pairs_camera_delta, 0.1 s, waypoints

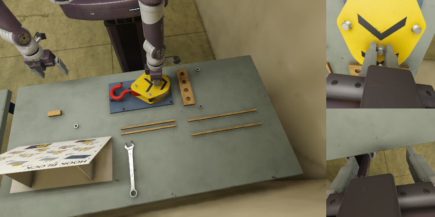R -489 -159 802, 1 39 92, -99 15 -5, 94. L -29 -126 837, 0 41 91, -3 -91 41, 18. Base. Camera 816, 0 -40 -92

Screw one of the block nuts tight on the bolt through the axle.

R: position x=+0 y=+0 z=+0 rotation rx=+0.3 ry=+0.2 rz=-0.4 | L: position x=+1 y=+1 z=+0 rotation rx=+0.0 ry=+11.2 rz=+24.6 grip=-18 | base forward=+0 left=+0 turn_left=+0.0
